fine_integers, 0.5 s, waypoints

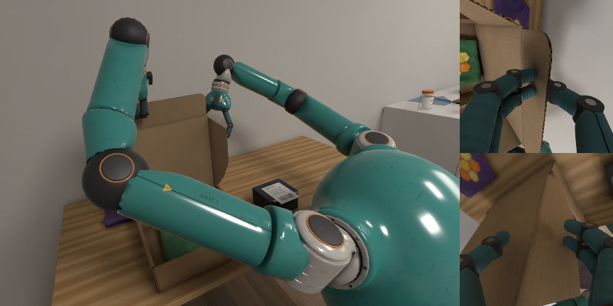R 548 -43 1078, -1 44 -90, -82 -51 -24, 65, tips 0 -41 146, 12 41 147, -12 40 147. L 614 171 1211, 60 -27 -75, 68 -32 66, 0, tips 0 11 145, 12 -6 146, -12 -6 146. Base. Camera -27 561 1362, 59 -71 -39, -79 -61 -9
54843,-4254,107844,-24179,12663,3032,6491,0,-4150,14563,1152,4082,14664,-1151,4021,14685,61392,17093,121064,20968,13416,5160,0,0,1053,14492,1152,-640,14586,-1151,-633,14556,0,0,0

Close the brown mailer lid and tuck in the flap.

54865,-4290,107829,-24181,12665,3032,6499,0,-4173,14563,1151,4037,14631,-1152,4056,14687,60481,17567,119904,19843,12676,5815,51,0,-632,13640,1152,695,13997,-1151,595,13981,-2,-11,-5
